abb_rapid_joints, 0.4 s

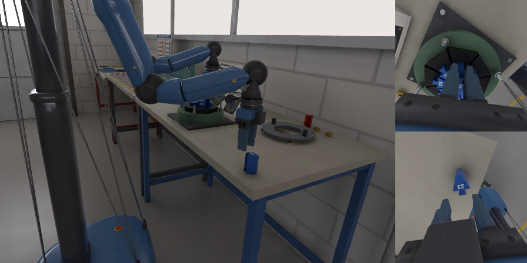R joints 28 16 92 0 -108 31, 480 -425 92, 0 0 -100, -85 -52 0, 42. L joints -16 27 84 0 -111 136, 568 76 138, 0 0 -100, -87 -49 0, 14. Torso joints 805. Base. Camera 59 -1072 402, 34 88 -34, 94 -35 4
T_ROB_R: MoveAbsJ [27.7,16.4,91.8,0.2,-108.1,30.7], vmax, fine, tool0;
T_ROB_R: g_MoveTo 42.5;
T_ROB_L: MoveAbsJ [-16.1,26.9,84.0,-0.3,-110.9,135.6], vmax, fine, tool0;
T_ROB_L: g_MoveTo 14.5;
Set_torso [805.3];
Set_base [0.0,0.0,0.0];

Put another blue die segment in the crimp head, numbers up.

T_ROB_R: MoveAbsJ [27.9,16.4,91.5,0.2,-107.8,30.6], vmax, fine, tool0;
T_ROB_L: MoveAbsJ [-16.2,26.3,82.1,-0.5,-108.5,135.6], vmax, fine, tool0;
T_ROB_L: g_MoveTo 7.5;
